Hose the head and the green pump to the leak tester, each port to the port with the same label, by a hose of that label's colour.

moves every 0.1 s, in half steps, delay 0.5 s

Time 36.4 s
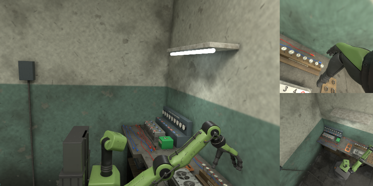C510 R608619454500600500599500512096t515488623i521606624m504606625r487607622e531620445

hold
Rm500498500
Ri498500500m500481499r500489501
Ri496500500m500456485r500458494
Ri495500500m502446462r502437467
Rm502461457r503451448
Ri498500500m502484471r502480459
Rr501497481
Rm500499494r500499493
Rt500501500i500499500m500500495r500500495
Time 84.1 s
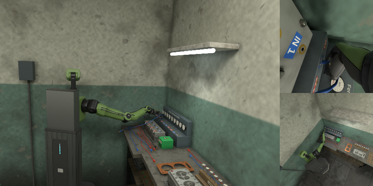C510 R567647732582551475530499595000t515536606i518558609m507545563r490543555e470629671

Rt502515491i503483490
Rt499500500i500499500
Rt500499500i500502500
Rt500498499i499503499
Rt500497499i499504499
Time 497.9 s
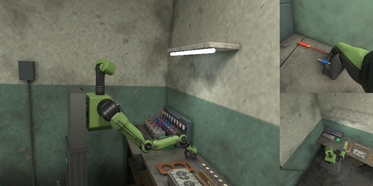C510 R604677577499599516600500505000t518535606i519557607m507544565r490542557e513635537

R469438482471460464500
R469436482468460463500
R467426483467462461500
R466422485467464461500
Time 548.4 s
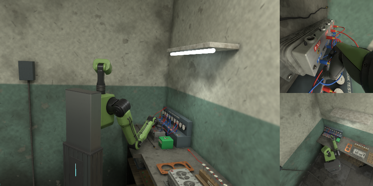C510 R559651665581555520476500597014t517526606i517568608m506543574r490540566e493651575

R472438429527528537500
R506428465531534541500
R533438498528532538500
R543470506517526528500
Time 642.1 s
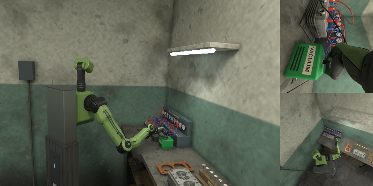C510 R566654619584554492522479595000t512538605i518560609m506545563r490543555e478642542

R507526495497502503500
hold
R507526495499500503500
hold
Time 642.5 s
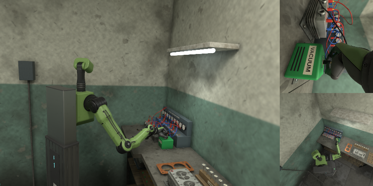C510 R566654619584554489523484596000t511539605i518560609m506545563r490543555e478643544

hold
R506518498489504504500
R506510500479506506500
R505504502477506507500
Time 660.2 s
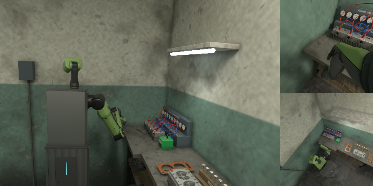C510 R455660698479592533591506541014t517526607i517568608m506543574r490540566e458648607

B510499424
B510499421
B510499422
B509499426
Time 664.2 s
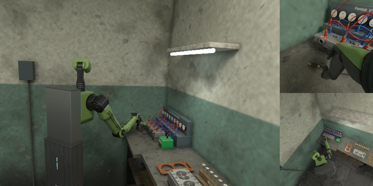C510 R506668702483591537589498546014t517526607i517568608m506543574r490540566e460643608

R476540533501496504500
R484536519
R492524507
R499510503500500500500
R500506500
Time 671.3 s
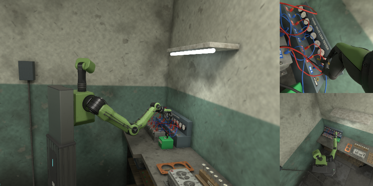C510 R573622636552585492561470574001t519535606i518557608m506545563r490543556e488625580

R545566493458472486500
R556556543471468477500
R560540569483468472500
R541534559491476478500
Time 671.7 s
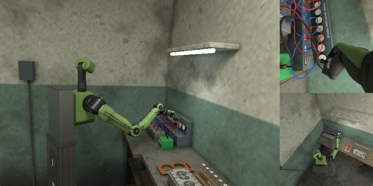C510 R582625616562571468552493585001t519535606i518557608m506545563r490543556e492626571

R518534534497486488500
R504524516500494496500t503525482i506475481
R499512509
hold
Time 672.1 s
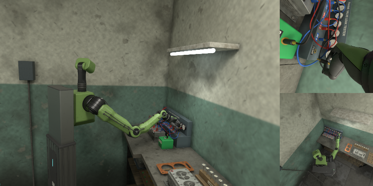C510 R593635621578554468533507594001t519535606i518557608m506545563r490543556e492625574

R499502503
hold
hold
hold
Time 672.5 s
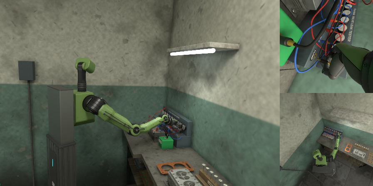C510 R596640625583549472528507596001t519535606i518557608m506545563r490543556e491624576

R500504511490492496500
R498508518480486493500
R498510516
R499512509493496498500
R499512503
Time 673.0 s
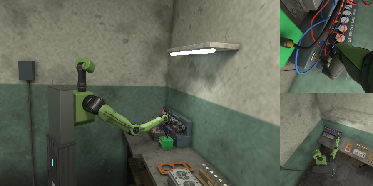C510 R596640625583549473528507596001t519535606i518557608m506545563r490543556e491624576

hold
R498510501
R498508501
hold
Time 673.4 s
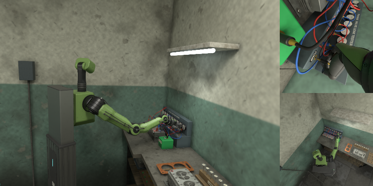C510 R596641628586544474522514596001t519535606i518557608m506545563r490543556e491623578

hold
R496506500
R493506498
R492506497
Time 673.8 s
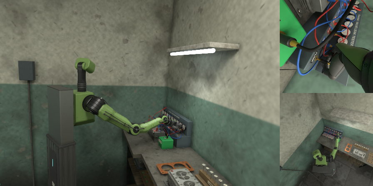C510 R596642628586544474522514597001t519535606i518557608m506545563r490543556e491623578

R492506497
R495506498
R497506497498500501500
R498506494502504506500
R500506494507508508500
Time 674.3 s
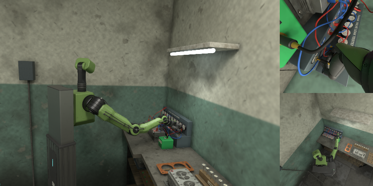C510 R595642628586544474522514597001t519535606i518557609m506545563r490543556e490625578

R502506495513510510500
R502508495513510510500
R500508496513512510500
R500508496513510510500
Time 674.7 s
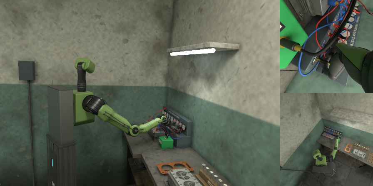C510 R594642628586545475522513597001t519535606i518557609m506545563r490543556e489626577

R499508498507508508500
hold
hold
hold
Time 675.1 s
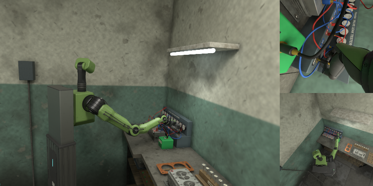C510 R594642627581552473527507596001t518535606i518557609m506545563r490543556e490625577

R500502500500500500500
R502494499
R502484499
R500476500
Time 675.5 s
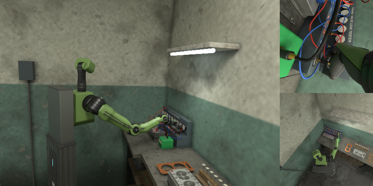C510 R594642627578556473531503595001t518535606i518557609m506545563r490543556e491624577

R500478500
R499488498
R501496497500500500500
hold
R500500500
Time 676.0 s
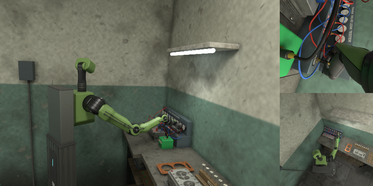C510 R594641627578556472531503595001t519535606i518557609m506545563r490543556e491624577

hold
hold
hold
hold
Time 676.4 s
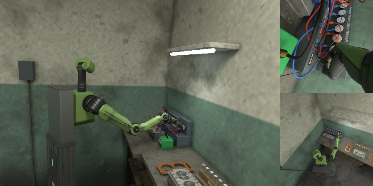C510 R594639627578556472531503595001t519535606i518557609m506545563r490543556e491623577

R505506502491494495500
R509512505482488492500
R510516504479486491500
R509514505479488491500
R505516502487492494500
R501518502
R500518500
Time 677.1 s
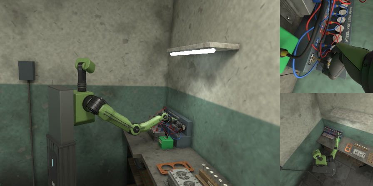C510 R595639627580553472529506596001t519535606i518557609m506545563r490543556e491623578

R499518498
hold
hold
hold
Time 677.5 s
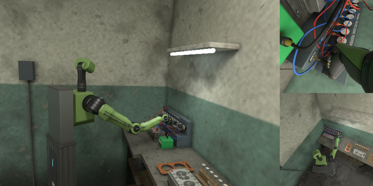C510 R596640628585546473523515596001t519535606i518557609m506545563r490543556e491622579

R501504497
R501494497500500500500
R501486497
R500482496497500499500
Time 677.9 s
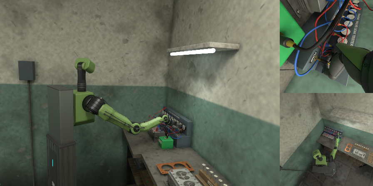C510 R596641628584546473523514596001t519535606i518557609m506545563r490543556e491622579

R502484495497500499500
hold
R500496496
hold
hold
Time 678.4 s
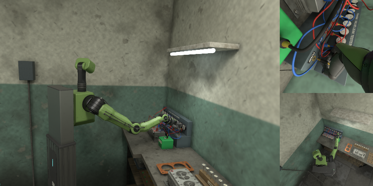C510 R596639629584547473523514596001t519535606i518557609m506545563r490543556e492622579

R500500500
hold
R492500497
R484502493
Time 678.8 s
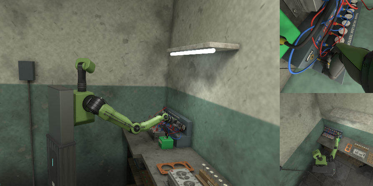C510 R596637628585546473523514596001t519535606i518557609m506545563r490543556e492622579

R484510491
R489514494
R496516495
R502512499
R503510501
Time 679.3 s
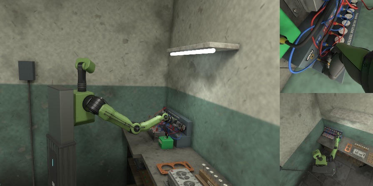C510 R595637628585546473523514596001t519535606i518557609m506545563r490543556e491623578

hold
hold
hold
hold
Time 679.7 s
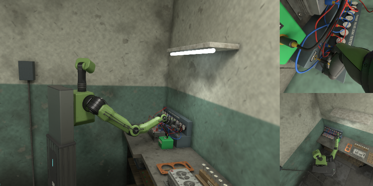C510 R594640626585546473523514596001t519535606i518557609m506545563r490543556e490625576

R511504506496498500500
R517506510492496501500
R514510509
R506510504
R502510499
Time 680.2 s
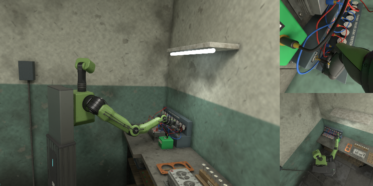C510 R594641627584546473523514596001t519535606i518557609m506545563r490543556e490625577

R501510497
hold
R499508498
hold
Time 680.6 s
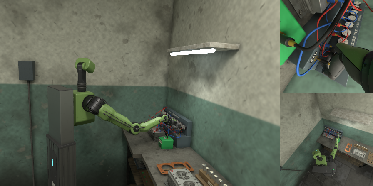C510 R596642628585546473522517596001t519535606i518557609m506545563r490543556e491622579

hold
R499508496
R498506494
R495506493
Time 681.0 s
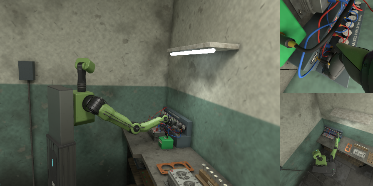C510 R596642629585546473522517596001t519535606i518557609m506545563r490543556e491622579

R493508492
R491508493
R491506495
R494504496503502503500
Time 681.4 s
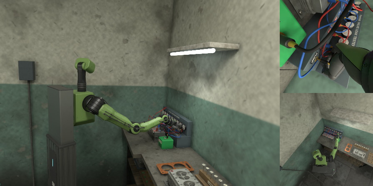C510 R596642628585546473522516596001t519535606i518557609m506545563r490543556e491622579

R497506497509506505500
R497506497513508506500
R497506497513508506500
R497506497514508507500
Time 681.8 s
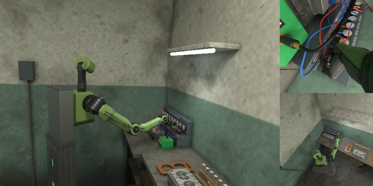C510 R595642628585546473522517596001t520535606i518557609m506545563r490543556e490624578

R497506497514508507500
R497504499509506505500
hold
hold
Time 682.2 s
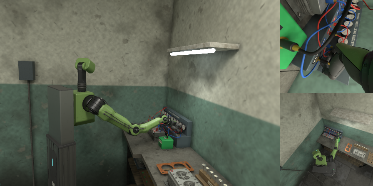C510 R594643627582550473526510596001t519535606i518557609m506545563r490543556e490624577

Rt503526482i507474479
R497504499
hold
hold
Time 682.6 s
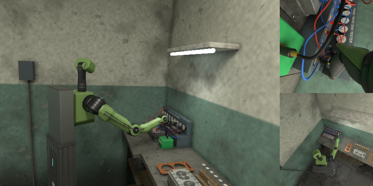C510 R594643627580554473530504595001t519535606i518557609m506545563r490543556e490624577

hold
hold
R498508501t503528479i507472477
R498512501i507472476
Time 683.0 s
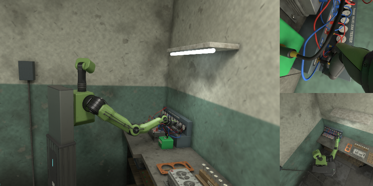C510 R594643627580554473530504595001t519535606i518557609m506545563r490543556e490624577

R497518499504500499500
R497522497508502499500
R496526495508502499500
R499528496510502498500
R498534494510502498500
R500538494508502499500
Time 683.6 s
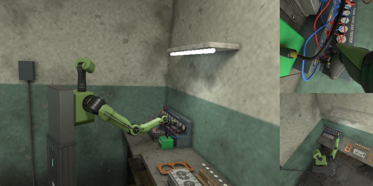C510 R594643627580554473530504595001t517536606i518557609m506545563r490543556e490625577

R502540495506500500500
R502542495506500500500
R500540494508500499500
R499540492511502500500
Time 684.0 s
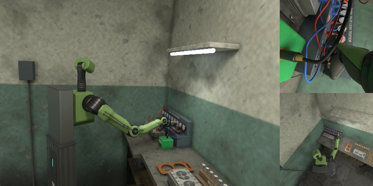C510 R594645627581553476531495595001t516536606i518558609m506545563r490543556e489627575

R500540494
R502532495499500503500
R505532496488500507500
R509534496482500509500
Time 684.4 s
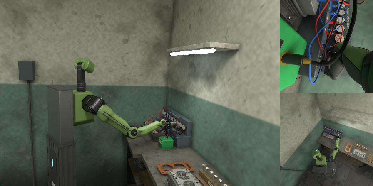C510 R594646627583552480531487594000t513537606i518558609m506545563r490543556e488629573

hold
R507534495495500504500
R507534495499500503500
hold
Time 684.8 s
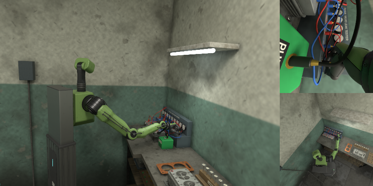C510 R593647627584552482531483594000t512537605i518559609m506545563r490543556e487630572

hold
R506524498488500507500
R506514500480498510500
R505506502477498511500
